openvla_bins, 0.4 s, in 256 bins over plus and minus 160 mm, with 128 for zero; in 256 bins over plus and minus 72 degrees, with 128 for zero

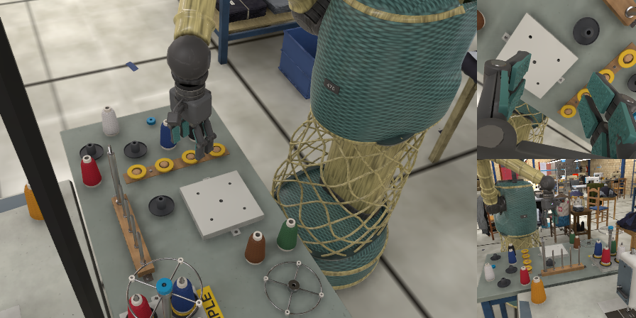R -109 -41 1055, -5 70 72, -75 -50 43, 68. Base. Camera 980, 6 -70 -71

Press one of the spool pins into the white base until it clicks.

93 176 89 129 116 116 68 128 128 128
